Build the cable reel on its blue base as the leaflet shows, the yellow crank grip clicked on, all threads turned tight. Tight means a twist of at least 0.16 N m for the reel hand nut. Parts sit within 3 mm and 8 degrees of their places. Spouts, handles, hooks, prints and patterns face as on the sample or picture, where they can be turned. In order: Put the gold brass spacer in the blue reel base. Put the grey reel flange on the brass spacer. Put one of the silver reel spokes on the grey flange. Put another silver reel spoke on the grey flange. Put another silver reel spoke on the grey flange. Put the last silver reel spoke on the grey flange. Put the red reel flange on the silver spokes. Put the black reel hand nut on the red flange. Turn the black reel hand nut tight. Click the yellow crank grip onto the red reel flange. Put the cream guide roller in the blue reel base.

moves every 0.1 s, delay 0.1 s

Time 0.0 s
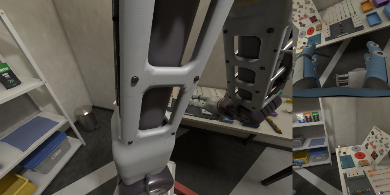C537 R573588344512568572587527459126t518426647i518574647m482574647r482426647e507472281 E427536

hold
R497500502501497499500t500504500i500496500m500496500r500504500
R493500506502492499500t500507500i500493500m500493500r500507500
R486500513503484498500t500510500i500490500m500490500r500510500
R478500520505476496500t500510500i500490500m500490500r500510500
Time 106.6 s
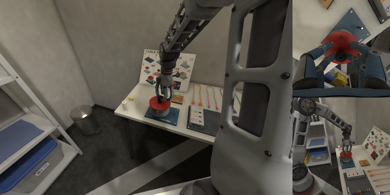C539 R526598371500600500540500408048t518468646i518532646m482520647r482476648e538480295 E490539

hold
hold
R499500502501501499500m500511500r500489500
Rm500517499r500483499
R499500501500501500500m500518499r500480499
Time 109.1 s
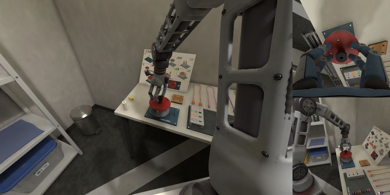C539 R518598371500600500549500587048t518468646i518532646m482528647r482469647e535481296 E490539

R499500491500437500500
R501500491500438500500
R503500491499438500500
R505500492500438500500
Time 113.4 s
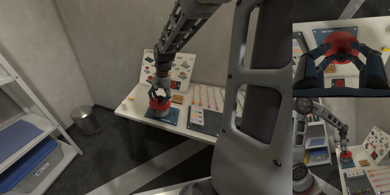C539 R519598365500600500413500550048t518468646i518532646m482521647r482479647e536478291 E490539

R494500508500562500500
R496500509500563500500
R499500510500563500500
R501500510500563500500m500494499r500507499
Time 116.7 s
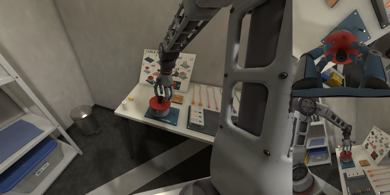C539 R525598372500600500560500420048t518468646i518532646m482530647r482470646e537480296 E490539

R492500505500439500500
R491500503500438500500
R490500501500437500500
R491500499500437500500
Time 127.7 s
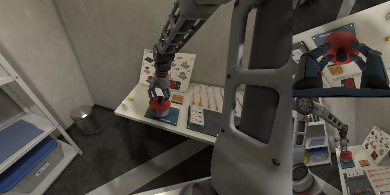C539 R519598366500600500420500560048t518468646i518532646m482530647r482471647e536479292 E490539

hold
Rm500493499r500507499
Rm500489498r500510497
Rm500486497r500514496
Rm500482495r500517494
Rm500479493r500521492
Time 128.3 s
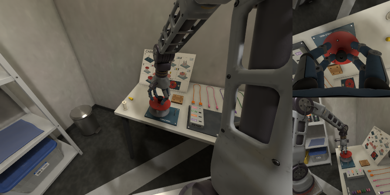C539 R519598366500600500420500560048t518468646i518532646m482522648r482478648e536479292 E490539

Rm500477492r500523491
hold
hold
R499500501500513499500
R497500503500527499500
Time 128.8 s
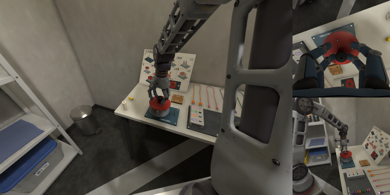C539 R519598366500600500420499560048t518468646i518532646m482521648r482479647e536479292 E490539

R496500505499542500500
R496500507500552500500
R497500508500557500500
R499500508500558500500
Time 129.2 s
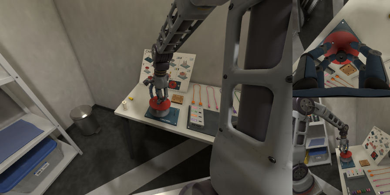C539 R517598367500600500462500593048t518468646i518532646m482521648r482479647e535479294 E490539

R501500509500558500500
R502500508500556500500
R503500507500548500500
R503500505500539500500
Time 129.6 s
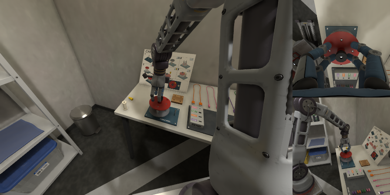C539 R518598371500600500542500591048t518468646i518532646m482521648r482479647e534481296 E490539

R503500504500533500500
R504500503500531500500m500495498r500506499
R504500503500531500500m500492496r500509497
R504500502500531500500m500489495r500513496
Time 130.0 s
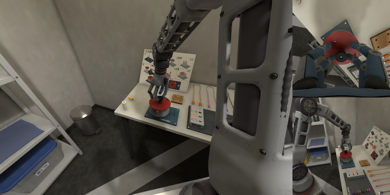C539 R519598373500600500581500559048t518468646i518532646m482521648r482478648e535481298 E490539

R504500502500531500500m500486493r500517494
R504500502500531500500m500482493r500520493
R504500503501531500500m500479493r500523491
R505500501501532500500
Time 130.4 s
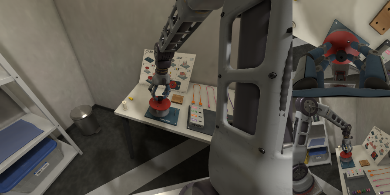C539 R521599373500600499598500518048t518468646i518532646m482521646r482478648e535481298 E490539

R505499499500532500500
R505499499500531500500m500494500r500505499
R505500499500531500500m500492500r500508498
R504500498500529500500m500488499r500510497
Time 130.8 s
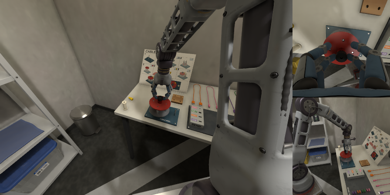C539 R523598373500600500597500474048t518468646i518532646m482522647r482479647e536481298 E490539

R503500499500519500500m500484497r500515496
R501500499500508500500m500479494r500519494
Rm500476491r500522493
hold
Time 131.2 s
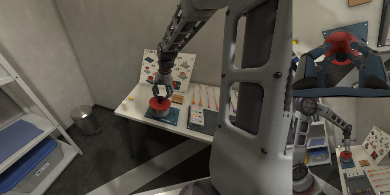C539 R524598373500600500585500448048t518468646i518532646m482522649r482477648e537481297 E490539

hold
R501501500500510500500m500493496r500508498
R503501499500520500500m500492495r500512496
R503500498500525500500m500491494r500515494
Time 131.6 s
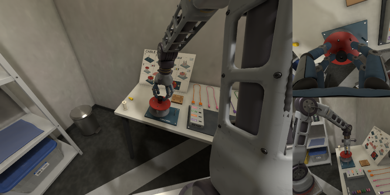C539 R524598373500600500580500440048t518468646i518532646m482522648r482478648e537481297 E490539

R503499497500524500500m500487493r500518493
R502499498500515500500m500483493r500520492
R501499499500506500500m500480494r500522491
hold
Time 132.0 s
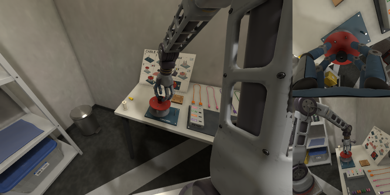C539 R525599372500600500561500421048t518468646i518532646m482522646r482480647e537480296 E490539

hold
Rm500507500r500493500
Rm500513499r500487500
R500500500m500517498r500482499
Rm500510499r500489499
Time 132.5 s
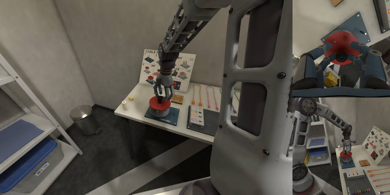C539 R525598372500600500561500421048t518468646i518532646m482526646r482475647e537480296 E490539

Rm500499501r500501500
Rm500493501r500507500
Rm500493501
Rr500504500
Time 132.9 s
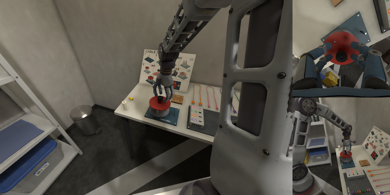C539 R525598372500600500561500421048t518468646i518532646m482532646r482468646e537480296 E490539

hold
hold
R499500501500490500500
R498500502500478500500
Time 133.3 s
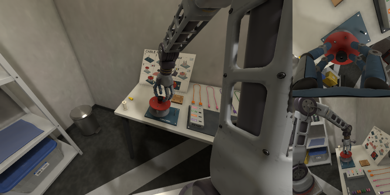C539 R525598372500600500562500421048t518468646i518532646m482528646r482472646e537480296 E490539

R496500504500466500500
R494500504500457500500
R493500503500453500500
R493500501500453500500
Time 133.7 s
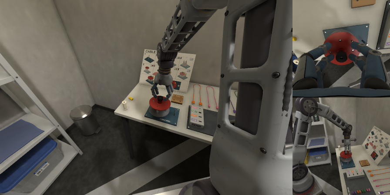C539 R523598373500600500593500463048t518468646i518532646m482528646r482472646e537481297 E490539

R493500500500453500500
R493500500500454500500
R494500500500461500500
R496500499500471500500
